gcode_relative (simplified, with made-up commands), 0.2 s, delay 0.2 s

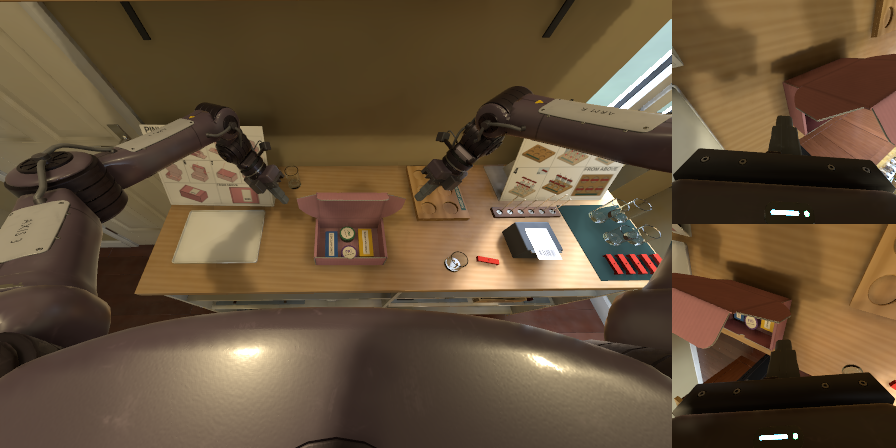R 521 -248 226, -11 40 -91, 30 -86 -41, 0. L 545 166 175, -17 -47 -87, -29 -82 50, 0. Base. Head 0 60. Camera 124 -1 762, 49 0 -87, 0 -100 0

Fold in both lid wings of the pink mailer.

T1 G91 G1 X4.9 Y-2.5 Z-12.1 A1.0 B0.6 C0.1 S0.0
T2 G91 G1 X0.0 Y0.0 Z0.0 A0.0 B0.0 C0.0 S0.1
